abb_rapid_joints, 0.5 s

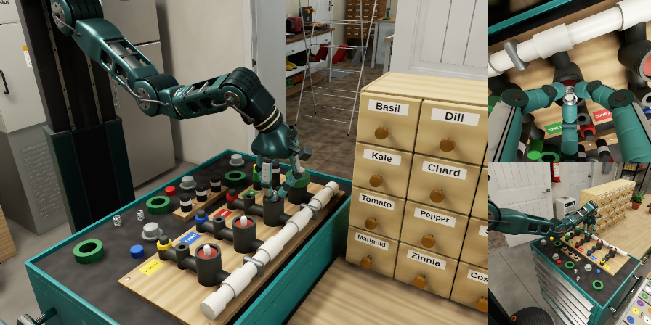R joints -13 53 55 25 -79 136, 661 171 75, 2 -5 -100, -54 -84 3, 14, tips 0 -15 152, 13 7 153, -14 8 152. Torso joints 774. Base. Camera 1226 -330 504, -73 54 -42, 61 79 -4
MoveAbsJ [-12.8,52.9,55.5,24.8,-79.1,136.0], vmax, fine, tool0;
g_MoveTo 14.2;
Set_thumb [0.0,-14.7,152.3];
Set_index [13.0,7.5,152.9];
Set_middle [-14.4,8.3,152.0];
Set_torso [774.0];
Set_base [0.0,0.0,0.0];

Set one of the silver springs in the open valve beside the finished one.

MoveAbsJ [-12.3,51.4,64.6,23.7,-85.0,140.3], vmax, fine, tool0;
g_MoveTo 32.0;
Set_thumb [0.0,-23.7,152.7];
Set_index [20.7,11.9,151.7];
Set_middle [-22.2,12.8,151.7];
